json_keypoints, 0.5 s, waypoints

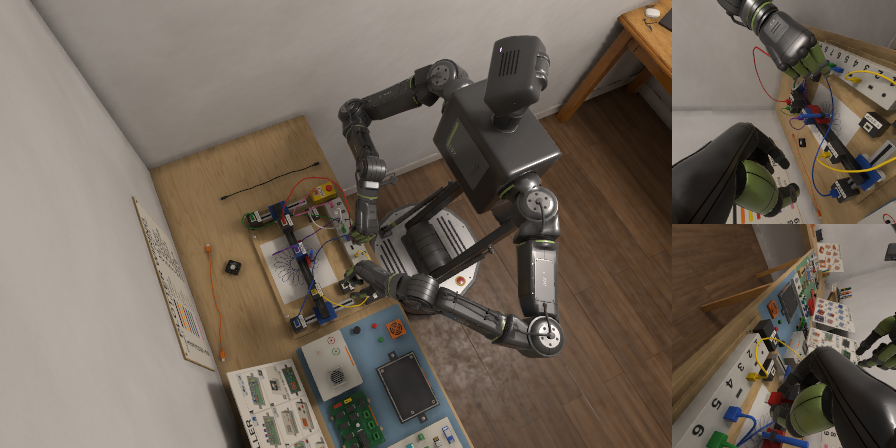R 438 31 123, 55 1 -83, 0 100 2, 4, tips 15 33 124, 16 60 125, 7 45 63, -10 42 56, -22 42 51. L 529 191 235, 67 0 -74, 0 100 0, 10, tips 15 -29 124, 15 -65 126, 7 -44 75, -10 -40 66, -21 -39 60. Base. Camera 728 442 1424, -18 -34 -92, -91 41 3
{"right": {"points": [371.6, 28.8, 222.7, 437.8, 18.6, 122.4, 437.8, 42.7, 122.9], "thumb": [14.9, 33.2, 124.4], "index": [15.6, 59.8, 125.4], "middle": [6.8, 44.8, 63.0], "ring": [-10.0, 42.1, 56.2], "little": [-21.9, 42.2, 50.8]}, "left": {"points": [449.3, 191.4, 324.8, 529.4, 206.4, 235.4, 529.5, 176.2, 235.5], "thumb": [15.0, -29.1, 124.5], "index": [15.4, -64.7, 125.7], "middle": [6.7, -44.0, 74.6], "ring": [-9.6, -40.1, 66.3], "little": [-21.1, -38.8, 59.7]}, "base": [0.0, 0.0, 0.000]}

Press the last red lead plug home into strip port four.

{"right": {"points": [367.7, 30.4, 184.5, 433.8, 22.2, 84.1, 433.8, 42.2, 84.5], "thumb": [16.1, 47.4, 119.5], "index": [17.3, 46.8, 121.3], "middle": [6.8, 44.8, 62.9], "ring": [-10.5, 41.6, 56.8], "little": [-21.2, 41.4, 51.4]}, "left": {"points": [449.7, 190.9, 324.8, 529.7, 206.3, 235.4, 529.9, 175.7, 235.5], "thumb": [15.0, -29.2, 124.4], "index": [15.4, -64.6, 125.7], "middle": [6.7, -44.0, 74.7], "ring": [-9.7, -40.1, 66.3], "little": [-20.8, -38.7, 59.8]}}
